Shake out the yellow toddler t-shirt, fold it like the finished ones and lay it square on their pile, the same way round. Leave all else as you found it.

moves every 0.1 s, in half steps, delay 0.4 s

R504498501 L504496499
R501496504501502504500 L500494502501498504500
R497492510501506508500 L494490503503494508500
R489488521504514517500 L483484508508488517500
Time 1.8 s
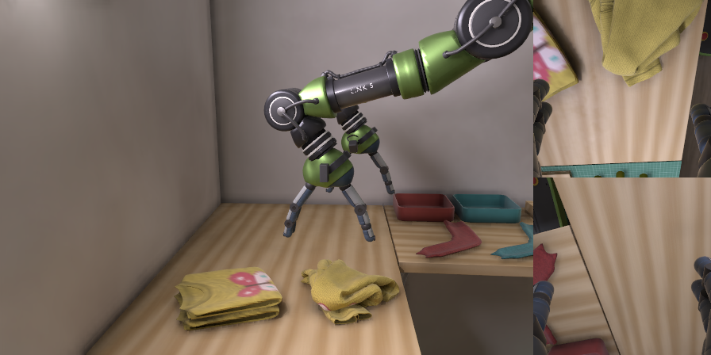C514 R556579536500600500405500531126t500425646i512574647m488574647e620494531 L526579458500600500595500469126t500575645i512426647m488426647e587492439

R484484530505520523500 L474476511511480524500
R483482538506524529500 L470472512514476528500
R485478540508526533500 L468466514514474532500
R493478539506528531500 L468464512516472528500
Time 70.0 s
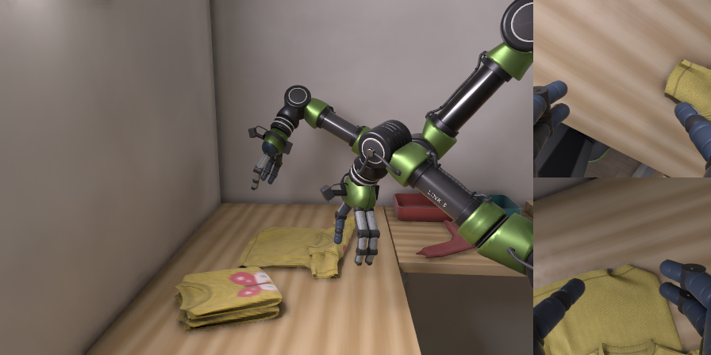C514 R493582570466593514539500592069t500456645i512543646m488543647e595562545 L539596480486599496471500596100t500559646i512442647m488443646e613581416

hold
hold
hold
hold
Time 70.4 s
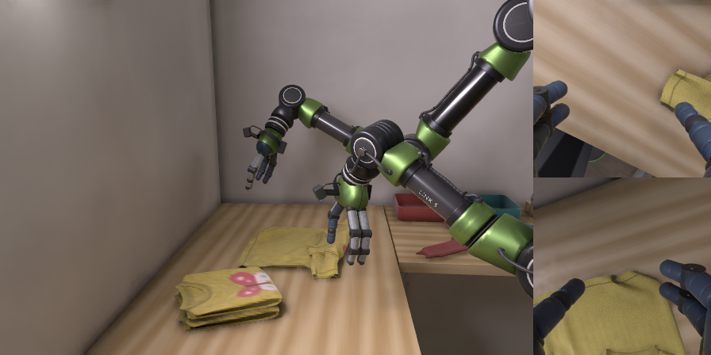C514 R492581570465593514539501592069t500456645i512543646m488543647e591562545 L537596480486599496472500596100t500559646i512442647m488443646e608581416

hold
hold
hold
hold
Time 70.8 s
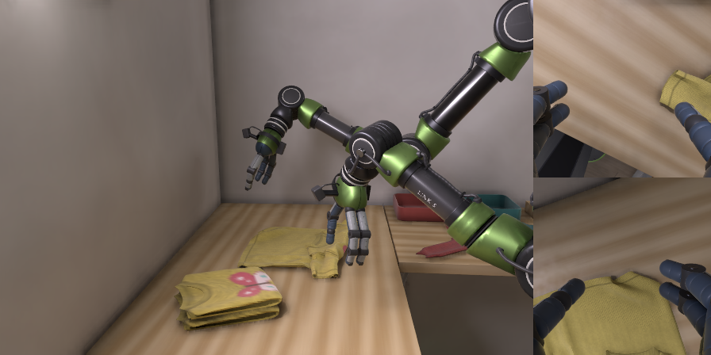C514 R491582570466593514539500592069t500456645i512543646m488543647e590562545 L536596480486599496471500596100t500559646i512442647m488443646e608581416

hold
hold
R504500501t500503500i500497500m500497500 L488498511500502502500t500498500i500502500m500503500
R506504503500502500500t500505500i500495500m500495500 L471496524499506504500t500489500i500511500m500511500
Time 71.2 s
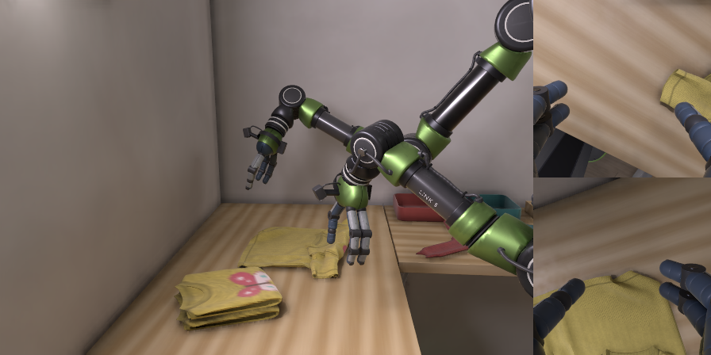C514 R491581570466593514539501592069t500456645i512543646m488543647e590562545 L537596480486599496472500596100t500559646i512442647m488443646e608581416

R507510505t500505500 L448494543499510508500t500488500i500512500m500513500
R507514509500504500500t500505500i500495500m500495500 L428492557499514510500t500489500i500512500m500513500
R509516511500504500500t500505500i500495500m500495500 L416490568498516512500t500489500i500512500m500512500
R511516512500504500500t500505500i500495500m500495500 L410488573500518512500t500488500i500512500m500512500
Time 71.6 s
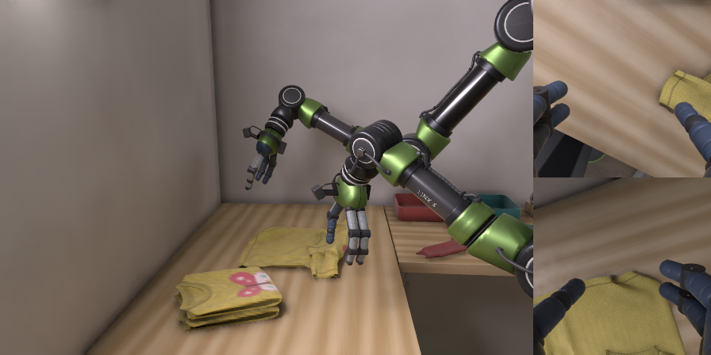C514 R491581570466593514539501592066t500458645i512541647m488541647e590562545 L535596481485599496472500596094t500556646i512445647m488446646e606581417

R511516510500504500500t500507499i500494499m500494499 L409488575500518512500t500488500i500511500m500505500
R511516510502504500500t500502500i500498500m500498500 L407488574500518514500t500495500i500505500m500505500
R511516510502506500500t500509499i500493499m500493499 L410488573500518514500t500499500i500501500m500501500
R511514512t500499501i500501501m500501501 L410488573500518514500t500493498i500505499m500507499
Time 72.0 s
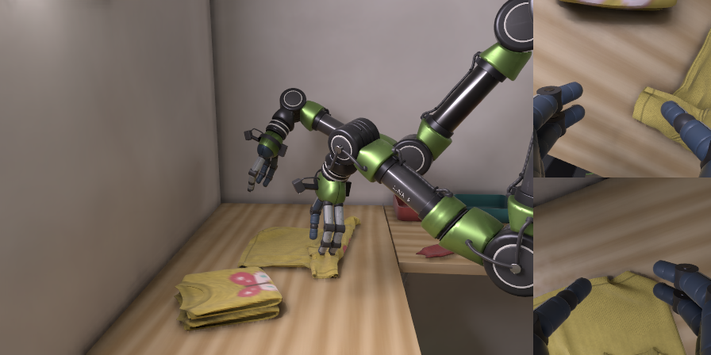C514 R492584571466593515541501591056t500463645i512536647m488536647e591562545 L524595490481598496479500598068t500544646i512458647m488459646e599580424

R511514512500506500500 L408488572500518514500t500498500i500502500m500503500
R511516510 L407488574500518514500t500494499i500505499m500504500
R511518510500504500500i500501500 L407488574500518514500t500502501i500500501m500499501
R509516509500504500500t500499500 L412488571500518512500
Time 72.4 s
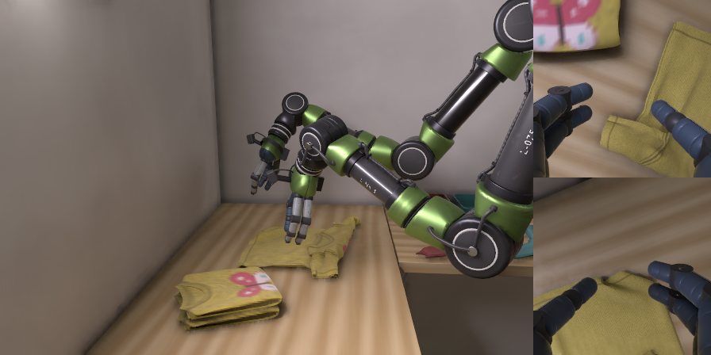C514 R494587574466593516544500590043t500470645i512530646m488530646e594564545 L508593503473596498490499600053t500535645i512465647m488465646e585576436

R507512509 L423490560500516512500i500499500
R507508507502504500500 L439492548501512510500
L462494529
R504502501
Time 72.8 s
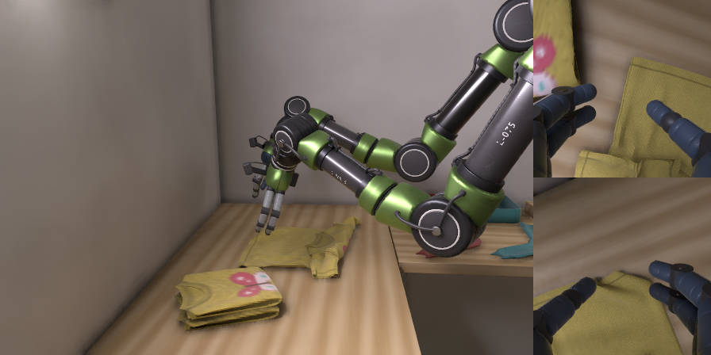C514 R495589575467593517545500589049t500467646i512533647m488533647e595565545 L494592513467594500499500600047t500532645i512468647m488468647e576572443

hold
hold
hold
hold
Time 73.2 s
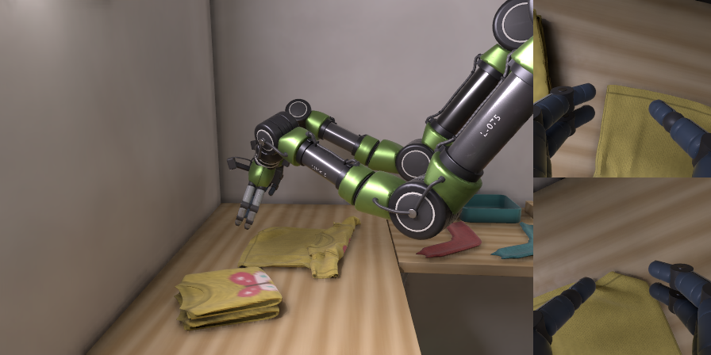C514 R496591577467593518547500588050t500466646i512533647m488533647e596565545 L485591521463593502505500600050t500534646i512468646m488467647e568566449

hold
hold
R501496496
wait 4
R502510498498500498500t500505500i500495500m500494500 L500510498499502496500t500495500i500505501m500505500
R504522497495500493500 L501522496499502492500
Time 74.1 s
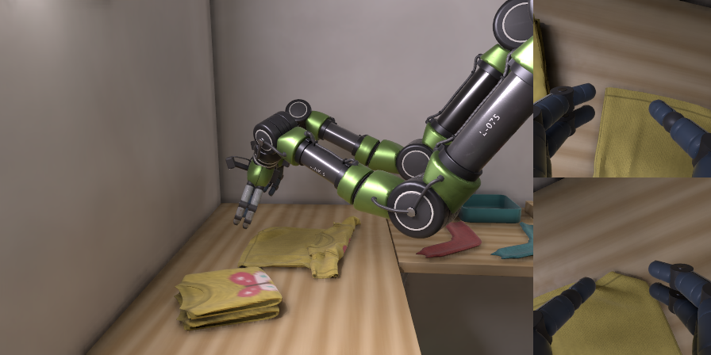C514 R496591576467593518547500588050t500466646i512533647m488533647e596565545 L484591521462593502505500600050t500534646i512467646m488467647e568565449

R507540495492500487500t500506500i500495500 L501540492498504486500t500494500i500505500m500506500
R507552493490500483500t500506500i500495500m500494500 L501552490499504480500t500494500i500506500m500506500
R507558493489500480500t500504499i500497499m500496499 L501558490499506478500t500495499i500504499m500504499
R507558493489500480500t500513496i500490497m500489497 L501560490499506476500t500487496i500511497m500510497
R505556493489500478500t500504499i500498499m500497499 L501558490499506476500t500495499i500503499m500504499
